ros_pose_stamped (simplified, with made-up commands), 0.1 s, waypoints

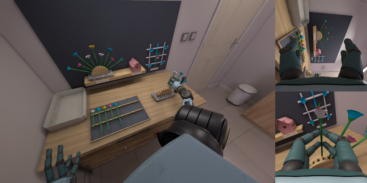R 328 -726 193, 79 -61 -8, -60 -75 -27, 1, tips 18 -8 132, 19 9 132, -19 11 131, -19 -8 131. L 397 70 198, 89 -46 6, -2 8 100, 112, tips 19 66 131, 19 -66 131, -19 -66 131, -19 66 131. Base. Head -47 43. Camera 107 -62 652, 50 -53 -69, -73 -68 0
right_pose: {position: {x: 0.3283, y: -0.7265, z: 0.1926}, orientation: {x: 0.659, y: -0.328, z: 0.664, w: 0.129}}
right_gripper: {position: 0.0014}
right_thumb: {thumb_x: 0.0182, thumb_y: -0.0083, thumb_z: 0.1316}
right_index: {index_x: 0.0186, index_y: 0.0093, index_z: 0.1321}
right_middle: {middle_x: -0.0186, middle_y: 0.0107, middle_z: 0.1311}
right_ring: {ring_x: -0.0186, ring_y: -0.0078, ring_z: 0.1314}
left_pose: {position: {x: 0.3965, y: 0.0701, z: 0.1976}, orientation: {x: 0.575, y: 0.374, z: 0.358, w: 0.633}}
left_gripper: {position: 0.1117}
left_thumb: {thumb_x: 0.0186, thumb_y: 0.0661, thumb_z: 0.1310}
left_index: {index_x: 0.0186, index_y: -0.0661, index_z: 0.1310}
left_middle: {middle_x: -0.0186, middle_y: -0.0661, middle_z: 0.1310}
left_ring: {ring_x: -0.0186, ring_y: 0.0661, ring_z: 0.1310}
base: {forward: 0.0000, left: 0.0000, turn_left: 0.000}
head: {pan: -0.822, tilt: 0.754}

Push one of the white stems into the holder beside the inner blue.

right_pose: {position: {x: 0.3257, y: -0.7348, z: 0.1888}, orientation: {x: 0.655, y: -0.331, z: 0.666, w: 0.134}}
right_gripper: {position: 0.0000}
right_thumb: {thumb_x: 0.0182, thumb_y: -0.0045, thumb_z: 0.1302}
right_index: {index_x: 0.0186, index_y: 0.0023, index_z: 0.1292}
right_middle: {middle_x: -0.0186, middle_y: 0.0076, middle_z: 0.1296}
right_ring: {ring_x: -0.0186, ring_y: -0.0039, ring_z: 0.1295}
left_pose: {position: {x: 0.3971, y: 0.0698, z: 0.1975}, orientation: {x: 0.575, y: 0.374, z: 0.358, w: 0.633}}
base: {forward: 0.0000, left: -0.0001, turn_left: 0.000}
head: {pan: -0.808, tilt: 0.755}
